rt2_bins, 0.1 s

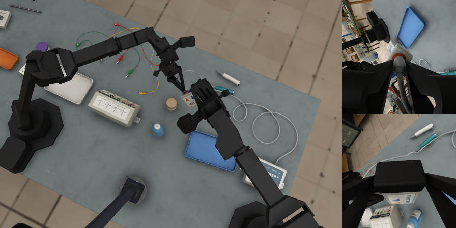R 377 -98 248, 54 30 -78, -30 -80 -52, 66. L 376 -20 219, -36 -76 -54, 59 27 -77, 15. Camera 45 -130 1106, 25 12 -96, 43 -90 0

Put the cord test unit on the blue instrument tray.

0 128 128 127 128 128 128 0 128 128 128 128 128 128 239
